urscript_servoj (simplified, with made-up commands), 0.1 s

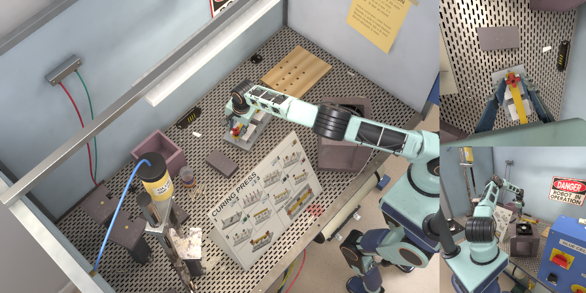R joints -41 65 -41 63 44 54 75, 682 236 119, 19 3 -98, 95 23 19, 38. Torso joints 376. Base. Camera -115 907 1746, 42 -30 -86, -70 -71 -9
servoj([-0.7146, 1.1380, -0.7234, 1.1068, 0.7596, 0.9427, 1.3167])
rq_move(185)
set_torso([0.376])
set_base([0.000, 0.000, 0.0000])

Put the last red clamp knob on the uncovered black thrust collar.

servoj([-0.7599, 1.1586, -0.8131, 1.1423, 0.8710, 0.9467, 1.7098])
rq_move(255)
